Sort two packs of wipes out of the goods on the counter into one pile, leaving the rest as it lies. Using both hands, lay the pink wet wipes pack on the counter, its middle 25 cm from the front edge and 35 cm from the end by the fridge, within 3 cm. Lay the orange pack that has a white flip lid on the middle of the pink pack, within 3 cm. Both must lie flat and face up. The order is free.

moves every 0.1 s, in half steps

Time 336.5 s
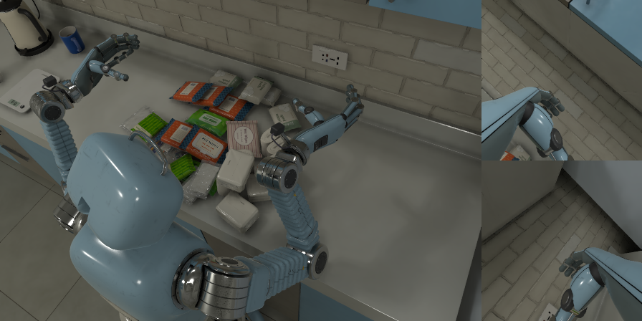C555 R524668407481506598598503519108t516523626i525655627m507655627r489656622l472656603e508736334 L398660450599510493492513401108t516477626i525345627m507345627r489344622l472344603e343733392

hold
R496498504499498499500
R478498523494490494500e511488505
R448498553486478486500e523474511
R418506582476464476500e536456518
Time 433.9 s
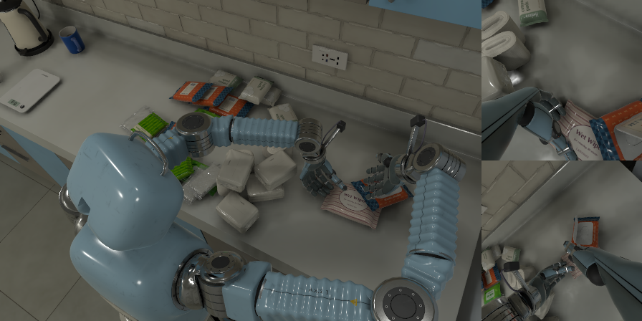C555 R539698379407518531528590532054t557640561i529704587m504718592r480706588l456676577e539660283 L535745390564553444529416454088t516461628i525357628m507357628r489362624l472350606e442688402

R530494549508472483500 L493494502500496500500t500504499i500491498r500490498
R532508553508468483500 L494496500t500505498
R530510552507468482500 L494496500499498499500i500499500
R528516549507470482500 L493494499499498499500t500502500i500503501
R525526546507472484500 L492494500t500501500i500504501
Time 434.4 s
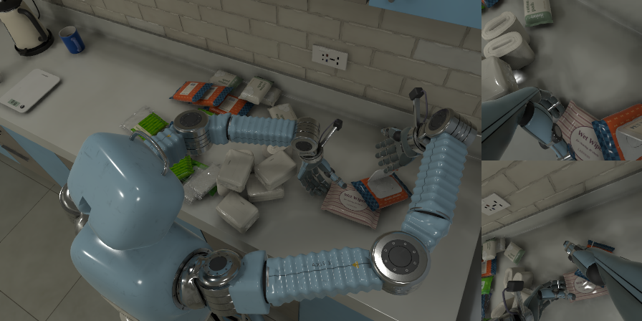C555 R548700391406533505531583547054t557640561i529704587m504718592r480706588l456676577e542665306 L533744390566552446530416455102t516469628i525350627m507353627r489352622l472349606e440687404

R517544534505482489500 L493494499500498500500t500502499
R510558515504492493500 L493494499499496501500
R508554494 L494496497t500500499
R511540480 L493496496500498500500
R512528470499500499500 L493498496500496500500
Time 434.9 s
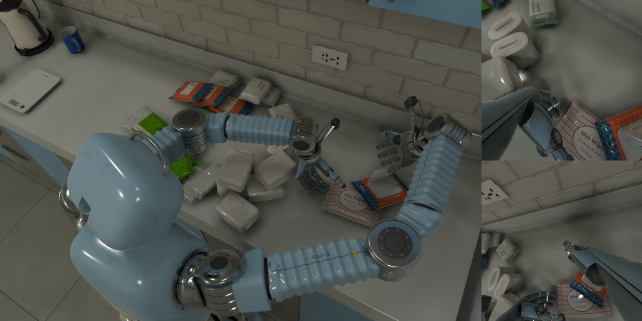C555 R552713394407538497531580552054t557640561i529704587m505718592r480706588l456676577e542671311 L532743390567552447531416456101t516469626i525352627m507353627r489352622l472349606e439687405

R514518463 L493500496500496500500
R512516462 L493500493499496499500
R511520463 L494500492
R505524469e501498473 L497500492500498500500e499494501
R502524475 L497502492500496500500
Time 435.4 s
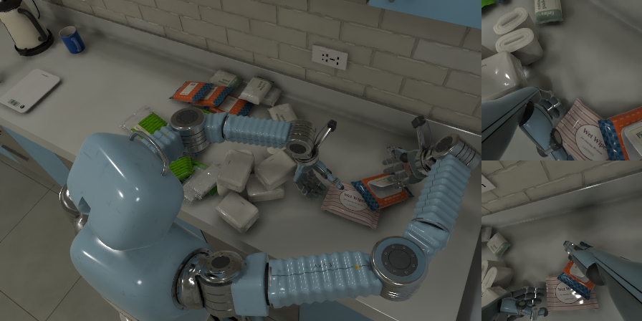C555 R555719384408538497531580552054t557640561i529704587m505718592r480706588l456676577e543672303 L530743388569552449532416457100t516469626i525352627m507353627r489352622l472349606e438687406

R501524482 L497502492
R500524489 L496502493500498500500
R498520493 L497500492500498500500
R498516493 L497500492500496500500
R499508496 L497502492
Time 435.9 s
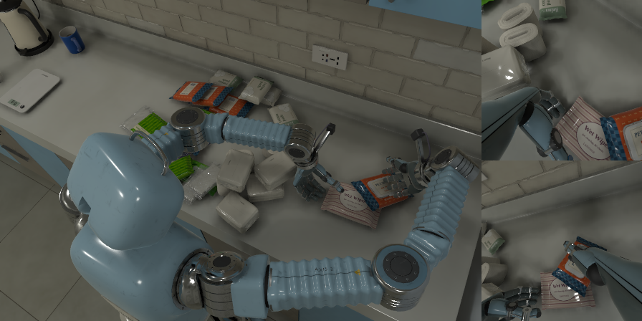C555 R555725381408538497531580552054t557640561i529704587m505718592r481706588l456676577e543673300 L530743386570552452533416458100t516469626i525352627m507353627r489352622l472349606e438687406

R499502499 L497502492500498500500
R507490504m500500499 L497502492499498499500
R516478507 L497502492499496499500
R517472508 L497502494500496500500
R514472508 L497504494
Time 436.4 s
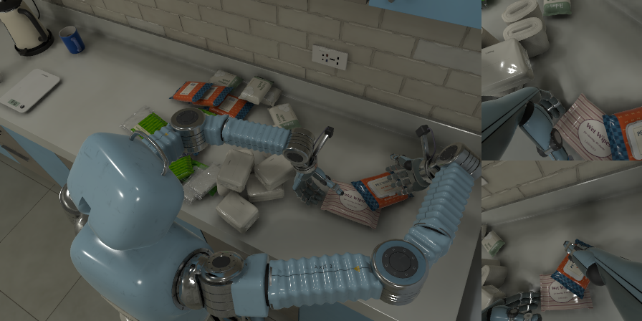C555 R558721382408538497531580552054t557640561i529704587m505718591r480706588l456676577e543673303 L529744384572551453534415460100t516469626i525352627m507353627r489352622l472349606e438688406

R509482506 L496504496500498500500
R503494503 L496504496
L497502497
hold
hold
hold
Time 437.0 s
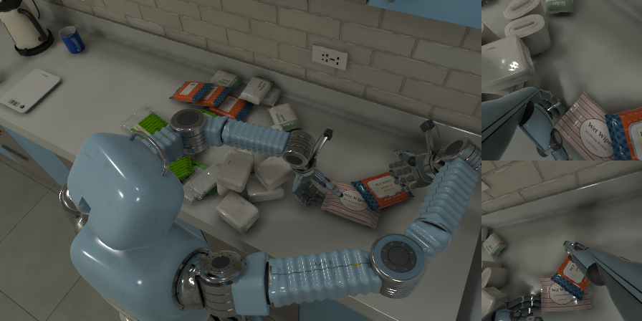C555 R560719382408538497531580552054t557640561i529704587m505718591r480706588l456676577e543673305 L529745383572551454535415460100t516469626i525352627m507353627r489352622l472349606e438689406

R511504505500498497500
R528510511501496493500
R548516522501492490500
R557524525500490486500
R544536521498490487500
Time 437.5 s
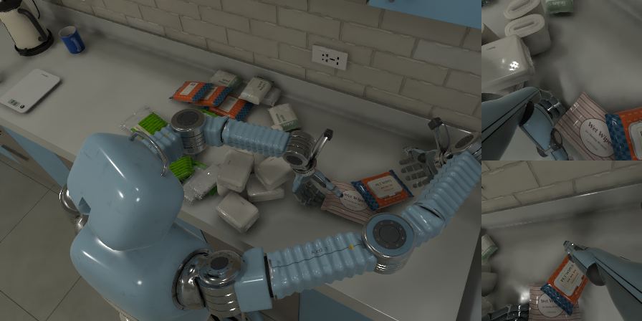C555 R570723386411544493534577554054t557640561i529704587m505718591r480706588l456676577e541675320 L529745383572551454535415460100t516469626i525352627m507353627r489352622l472349606e438689406

R528544514500494492500
R516550507500496494500
R504552501
R493536496499498501500
R484516493497496506500
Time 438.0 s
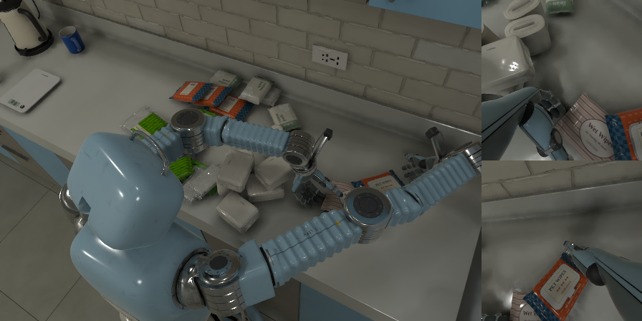C555 R573736387412547489534576555054t557640561i529704587m505718591r480706588l456676577e536682334 L529745383572551454535415460100t516469626i525352627m507353627r489352622l472349606e438689406

R479500490496496507500e511500480
R476494490494496509500e511498469
R479492488494496509500e508498474
R477492489497496509500m500500501e511498480
R477492489497496509500e510498481
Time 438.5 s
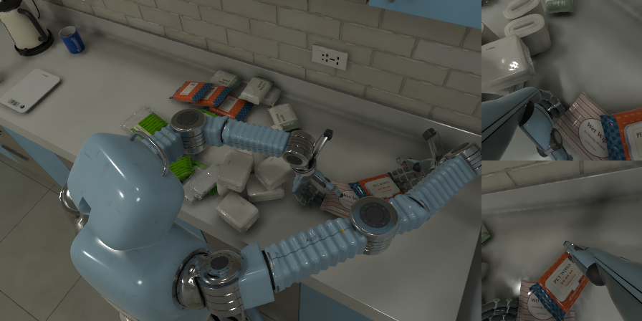C555 R567734384410540484526581553054t557640561i529704587m505718590r480706587l456676577e539681328 L529745383572551454535415460100t516469626i525352627m507353627r489352622l472349606e438689406

R479494490497496509500
R487498493r500500501
R494498497
Rm499499501
R496498499499500501500
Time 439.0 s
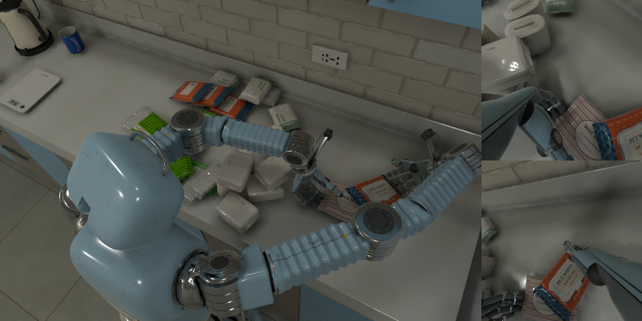C555 R565733383409537482522582553054t557640561i529704587m505718592r481707587l456676577e539681326 L529745383572551454535415460100t516469626i525352627m507353627r489352622l472349606e438689406

Rr500499502 Li500501500
hold
R499500499
hold
hold
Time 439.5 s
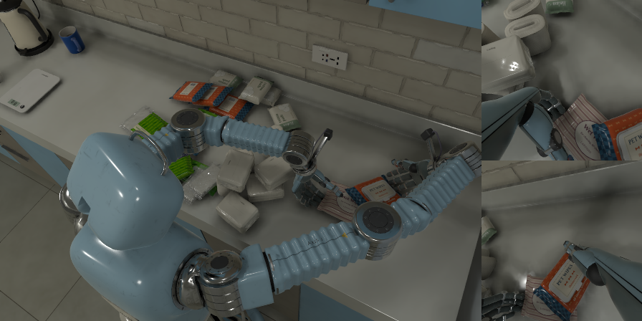C555 R565733383409536481522582552054t557640561i529704587m504717592r481706588l456676577e539681326 L529745383572551454535415460100t516469626i525353627m507353627r489352622l472349606e438689406

Rr499499501
hold
Rr499499501
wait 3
Rm500501500
hold
hold
Rr500499500 Li500500501
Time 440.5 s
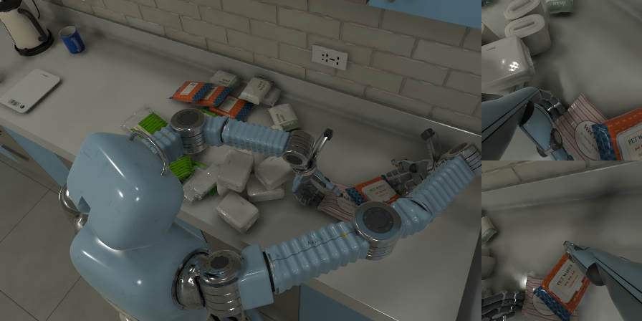C555 R565733383409536481522582552055t557640561i529704587m504719591r480706588l456676577e539681326 L529745383572551454535415460100t516469626i525353627m507353627r489352622l472349606e438689406

Rm500499500
Rm500500499
Rr500500501
Rm500499498
Li499500500
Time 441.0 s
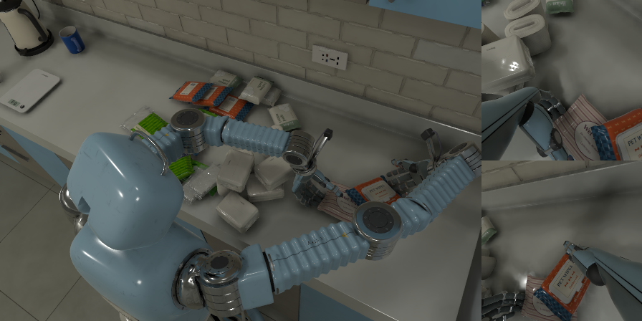C555 R565733383409536481522582552054t557640561i529704587m505717595r480706588l456676577e539681326 L529745383572551454535415460100t516469626i525352628m507353627r489352622l472349606e438689406

Rm500501493r500500501
Rm500503492 Li500500499
Rm500501498
Rm500499504 Li501501499
hold
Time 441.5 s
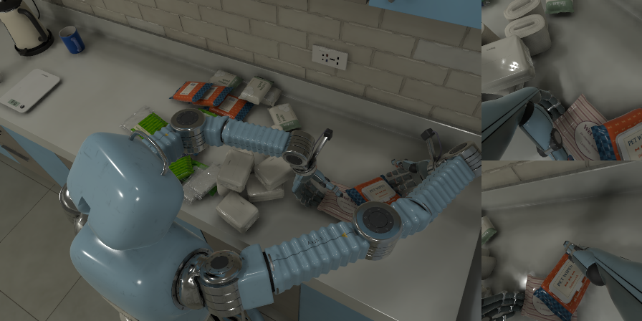C555 R565733383409536481522582552054t557640561i529704587m505717590r480706588l456676577e539681326 L529745383572551454535415460100t516469626i525352627m507353627r489352622l472349606e438689406

Rm500499504 Li500501500
Rm500501500
Li500500501
Rm500501499
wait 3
Rr499500500
hold
Li500501500
hold
Rr500499500
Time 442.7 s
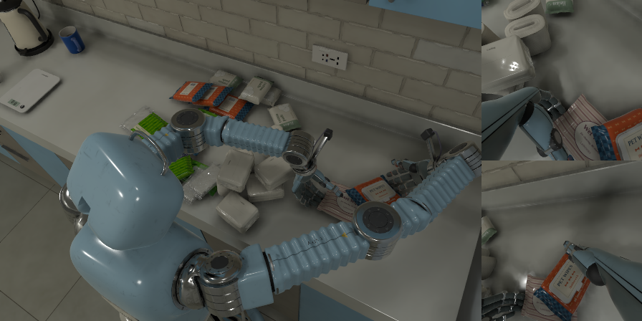C555 R565733383409536481522582552054t557640561i529704587m505718591r480706588l456676577e539681326 L529745383572551454535415460100t516469626i525353627m507353627r489352622l472349606e438689406

hold
hold
hold
Rr500500501
Rm500499501
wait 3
Li501500500
Rr500500501
hold
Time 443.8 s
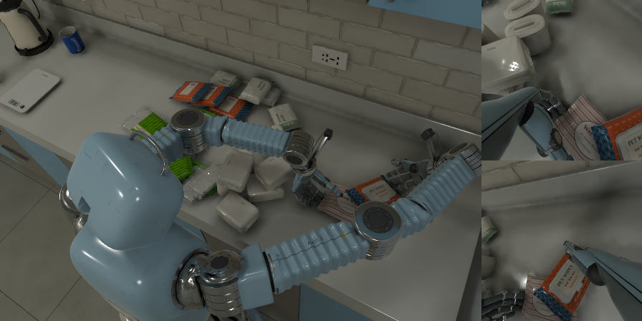C555 R565733383409536481522582552054t557640561i529704587m505717592r480706587l456676577e539681326 L529745383572551454535415460100t516469626i525353627m507353627r489352622l472349606e438689406

hold
hold
Rr500499501 Li499500500
Rm499500500
hold
hold
Rm500501500
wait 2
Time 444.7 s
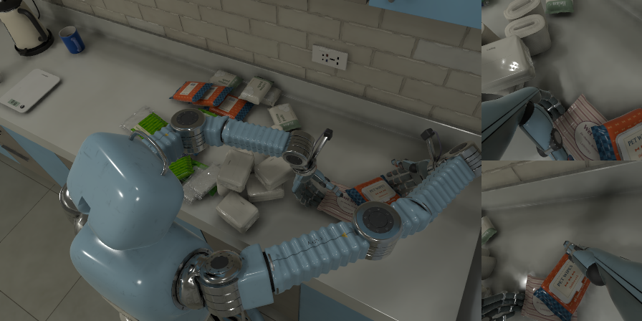C555 R565733383409536481522582552055t557640561i529704587m504719591r481706588l456676577e539681326 L529745383572551454535415460100t516469626i525353627m507353627r489352622l472349606e438689406

Rm500501498
Rm500501497
Rm500501497
hold
Rm500501497r499500500 Li501500501
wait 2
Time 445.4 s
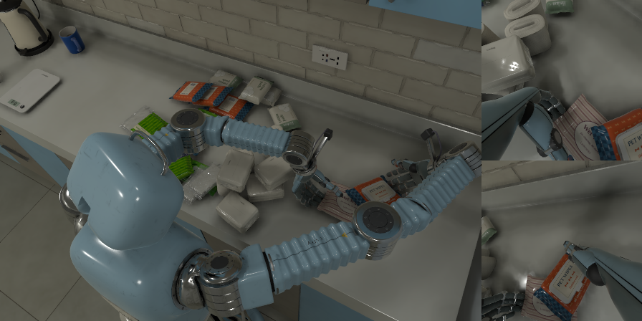C555 R565733383409536481522582552054t557640561i529704587m504717595r480706588l456676577e539681326 L529745383572551454535415460100t516469626i525352628m507353627r489352622l472349606e438689406

Rm500502493
Rm500503492
Rm500502491 Li500501500
Rm500500499
Rm500499504 Li499501499
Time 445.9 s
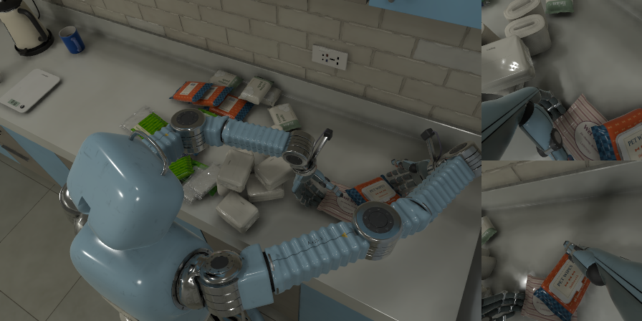C555 R565733383409536481522582552055t557640561i529704587m505719586r480706588l456676577e539681326 L529745383572552454535415460100t516469626i525353628m507353627r489352622l472349606e438689406

Rm500498506
hold
Rm500499501
hold
Rr500500501
hold
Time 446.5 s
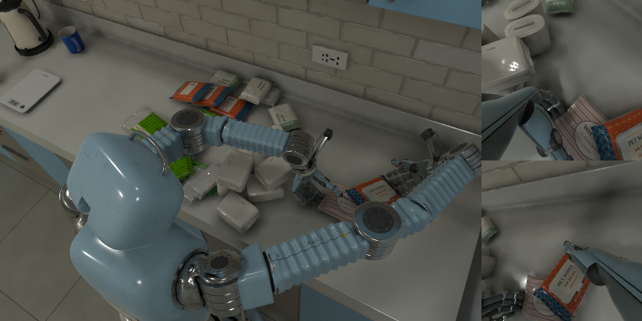C555 R565733383409536481522582552054t557640561i529704587m505718591r480707587l456676577e539681326 L529745383572551454535415460100t516469626i524353627m507353627r489352622l472349606e438689406

hold
Li501500501
Rr500499500
L496498499
L489490495
L480484486
